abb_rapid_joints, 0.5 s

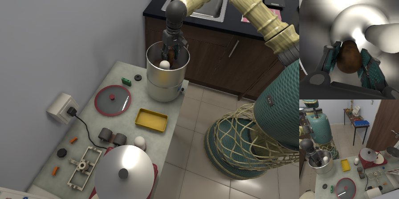R joints 117 44 77 101 110 92 -62, 732 -180 239, 0 0 -100, 88 47 0, 50. Torso joints 453. Camera 784 465 805, 4 -53 -85, -100 -9 0
MoveAbsJ [117.1,43.6,77.2,100.8,109.9,92.5,-62.4], vmax, fine, tool0;
g_MoveTo 50.1;
Set_torso [452.9];

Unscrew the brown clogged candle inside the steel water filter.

MoveAbsJ [112.6,44.1,83.4,100.8,107.4,96.2,-122.0], vmax, fine, tool0;
g_MoveTo 40.5;
